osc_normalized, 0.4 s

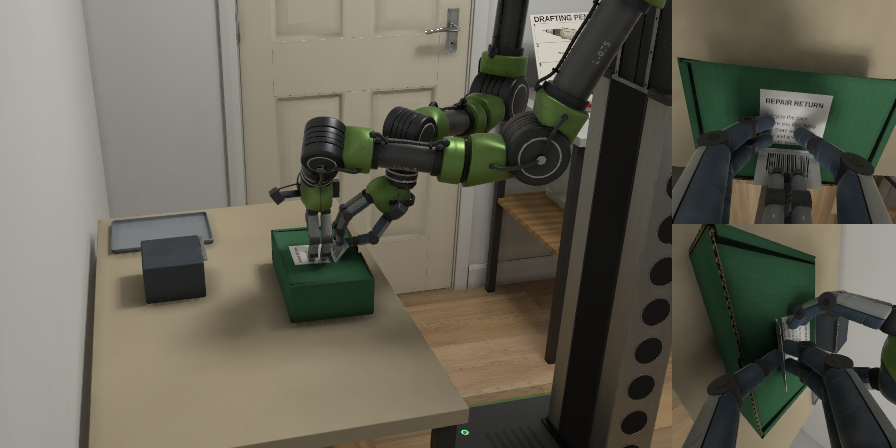R 500 11 100, 74 -3 -67, 67 -2 74, 0, tips 0 -9 145, 12 6 147, -12 5 147. L 555 17 89, 1 0 -100, -3 -100 0, 21, tips 0 19 145, 12 -18 146, -12 -19 147. Base. Camera 836 1301 754, -22 -88 -42, -97 24 0

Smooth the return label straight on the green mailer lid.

[0.009, 0.000, 0.050, 0.000, 0.000, 0.000, 0.83, 0.000, -0.063, 0.005, 0.000, 0.064, 0.003, 0.000, 0.064, 0.003, 0.000, 0.000, 0.000, 0.000, 0.000, 0.000, 0.61, 0.000, 0.006, 0.002, 0.000, -0.006, 0.004, 0.000, 0.000, 0.000, 0.000, 0.000, 0.000]
